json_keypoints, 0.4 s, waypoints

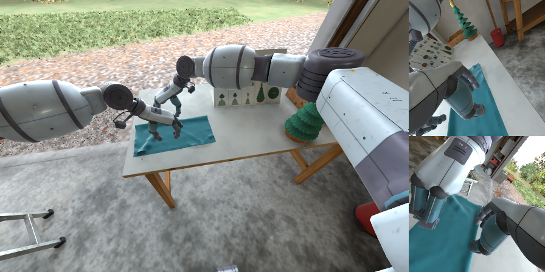R 781 61 81, 1 2 -100, 5 100 2, 50, tips 21 23 153, 30 93 155, 6 93 155. L 646 75 75, 1 1 -100, -11 99 0, 50, tips 21 -23 153, 30 -93 154, 6 -94 154. Base. Head -10 50. Camera 218 -14 565, 63 -11 -77, -18 -98 0
{"right": {"points": [780.1, 59.2, 200.8, 779.2, 26.3, 80.2, 782.6, 96.0, 81.3], "thumb": [21.4, 22.6, 153.2], "index": [30.0, 92.9, 154.8], "middle": [5.7, 92.8, 154.9]}, "left": {"points": [644.0, 74.9, 194.9, 641.7, 110.3, 75.0, 649.4, 40.6, 74.8], "thumb": [21.4, -22.9, 153.1], "index": [29.8, -93.4, 154.3], "middle": [5.5, -93.6, 154.2]}, "base": [0.0, 0.0, 0.000], "head": [-0.181, 0.881]}

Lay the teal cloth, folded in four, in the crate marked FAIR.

{"right": {"points": [780.1, 69.4, 196.8, 781.8, 36.6, 76.2, 779.7, 106.1, 77.3], "thumb": [21.6, 23.3, 153.2], "index": [30.0, 92.6, 154.8]}, "left": {"points": [644.5, 64.7, 190.9, 644.9, 100.5, 71.0, 646.6, 30.1, 70.7], "thumb": [21.5, -22.6, 153.1], "index": [29.7, -93.5, 154.3], "middle": [5.5, -93.6, 154.1]}, "base": [0.1, -0.2, 0.000], "head": [-0.180, 0.881]}
